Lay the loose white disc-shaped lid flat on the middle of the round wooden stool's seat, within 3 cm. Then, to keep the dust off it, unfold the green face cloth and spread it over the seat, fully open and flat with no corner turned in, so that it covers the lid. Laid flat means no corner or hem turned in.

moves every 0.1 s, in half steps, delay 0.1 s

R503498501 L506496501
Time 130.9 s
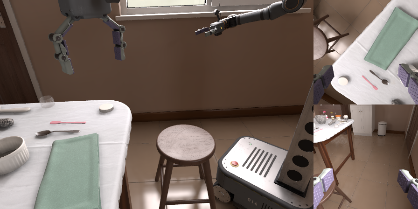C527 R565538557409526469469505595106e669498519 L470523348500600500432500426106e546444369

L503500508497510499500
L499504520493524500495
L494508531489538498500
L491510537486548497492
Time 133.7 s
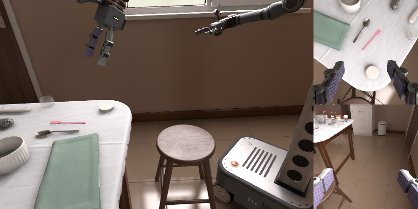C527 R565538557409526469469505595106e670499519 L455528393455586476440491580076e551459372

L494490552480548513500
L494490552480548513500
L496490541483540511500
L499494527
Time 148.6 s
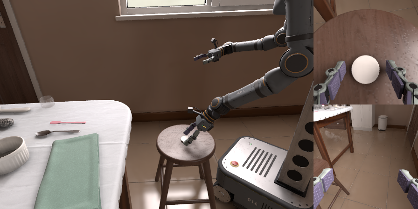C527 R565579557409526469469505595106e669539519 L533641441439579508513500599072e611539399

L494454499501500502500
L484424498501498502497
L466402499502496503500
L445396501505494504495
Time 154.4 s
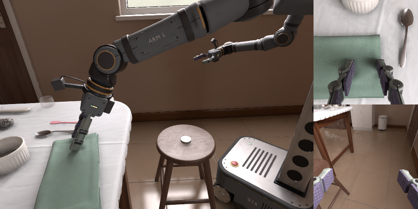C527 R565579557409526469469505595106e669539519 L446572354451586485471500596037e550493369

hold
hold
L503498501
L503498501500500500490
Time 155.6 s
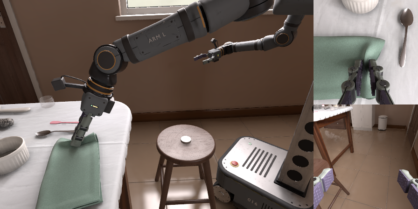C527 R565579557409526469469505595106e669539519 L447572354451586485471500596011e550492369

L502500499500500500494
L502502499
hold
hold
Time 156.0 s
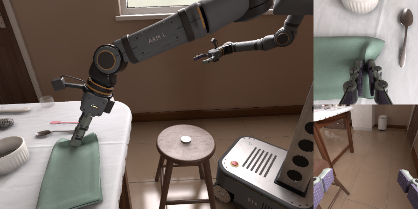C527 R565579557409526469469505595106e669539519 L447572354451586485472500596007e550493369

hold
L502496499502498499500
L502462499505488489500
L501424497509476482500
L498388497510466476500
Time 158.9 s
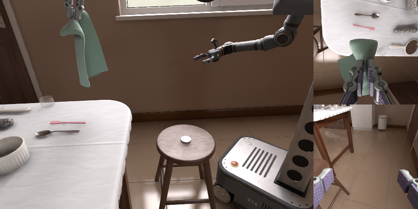C527 R565579557409526469469505595106e669539519 L446498397472596500406473477007e533482387

L520522612530458487500
L523528613529458485500
L523534613528458484500
L526542610525456481500
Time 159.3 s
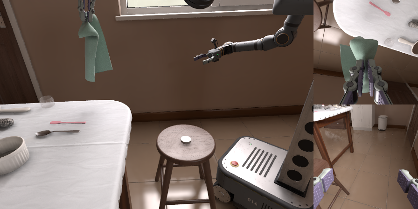C527 R565579557409526469469505595106e670539519 L448502414477597510413484454007e531486394

L529548608524458479500
L533556603522458476500
L537560598521458474500
L541566593517458472500
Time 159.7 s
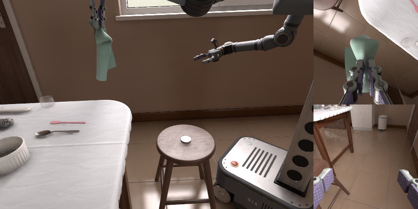C527 R565579557409526469469505595106e670539519 L452509431484597518425499434006e531491401

L544570586514458471500
L546576580512458471500
L549582573510458469500
L552586566508458468500
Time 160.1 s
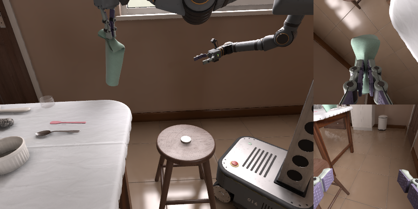C527 R565579557409526469469505595106e670539519 L459522446495597523445517418006e532499407

L555590560507460467500
L556592551504460466500
L559594545501460466500
L563596537498460465500
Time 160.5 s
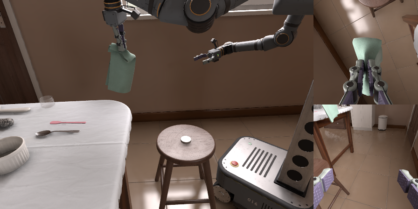C527 R565579557409526469469505595106e670539519 L465534455505596526465526410006e534504410

L566596530495460465500
L569598524494460466500
L570600518492460467500
L573600511489460466500
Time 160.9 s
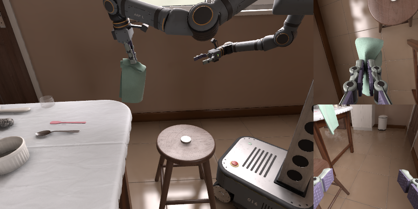C527 R565579557409526469469505595106e670539519 L475550460518595527491529405006e538510412

L575598508488460467500
L576596502488460467500
L578596498486462468500
L579594493485462467500
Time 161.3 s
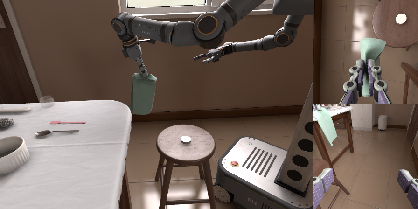C527 R565579557409526469469505595106e670539519 L486566462529592526516522404006e543517412

L584594489483462468500
L585592486482462466500
L582586486482464469500
L562562488487474477500
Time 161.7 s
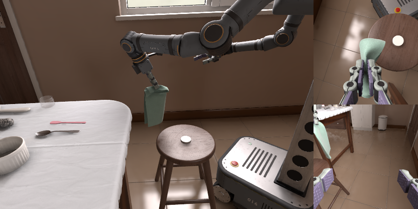C527 R565579557409526469469505595106e670539519 L498581460539588525538509408006e549522411

L536534493
hold
hold
hold
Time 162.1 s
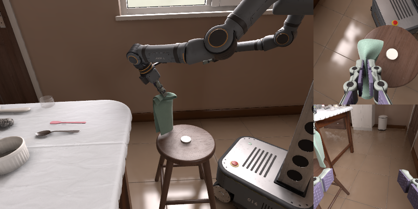C527 R565579557409526469469505595106e670539519 L505589459545586525548500413006e552525410

hold
hold
hold
L504496499
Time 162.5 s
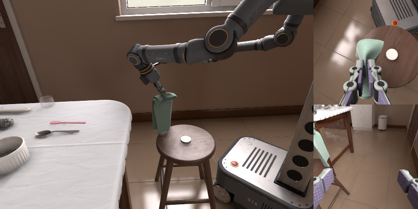C527 R565579557409526469469505595106e669539519 L505589459545586525549500413006e552525410

hold
hold
hold
hold
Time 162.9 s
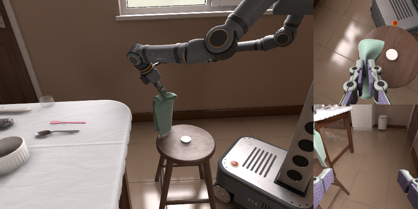C527 R565579557409526469469505595106e670539519 L506589459545586525548500413006e553525410

hold
hold
hold
hold
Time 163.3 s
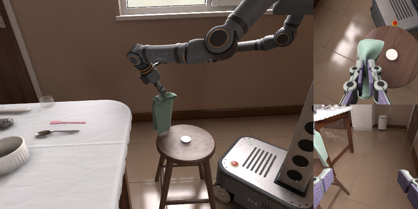C527 R565579557409526469469505595106e670539519 L506589459545586525548500413006e553525410

hold
hold
hold
L503498501
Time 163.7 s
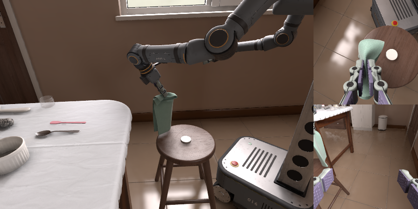C527 R565579557409526469469505595106e670539519 L506589459545586525548500413006e553525410

hold
hold
hold
hold
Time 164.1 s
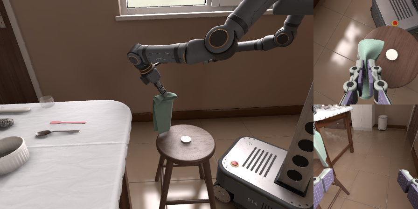C527 R565579557409526469469505595106e670539519 L506589459545586525548500413006e553525410

hold
hold
hold
hold
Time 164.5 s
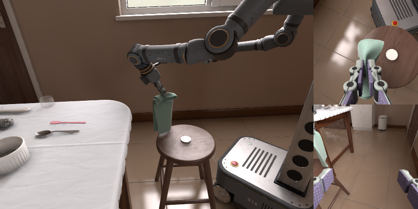C527 R565579557409526469469505595106e669539519 L506589459545586525548500413006e553525410

hold
hold
hold
hold
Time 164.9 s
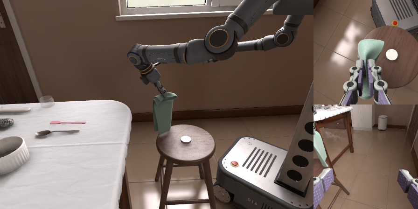C527 R565579557409526469469505595106e670539519 L506589459545586525548500413006e553525410

L496510491500504500500
L491524482500508500500
L495542475500510500500
L504550471500510500500
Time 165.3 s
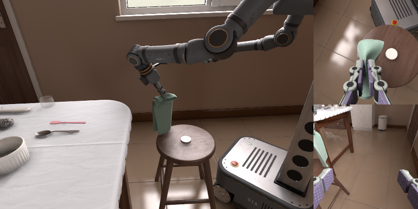C527 R565579557409526469469505595106e670539519 L505590458546586524547500412006e552525411

L516552463498506501500
L526552456
L533550449
L538546446
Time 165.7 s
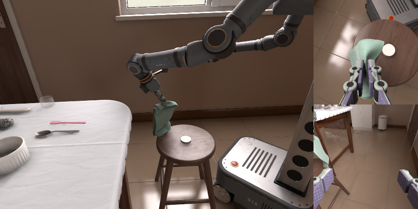C527 R565580557409526469469505595106e670539519 L506598453547586522543500410006e552525412

L540542442
L541538439
L541534436
L540530434
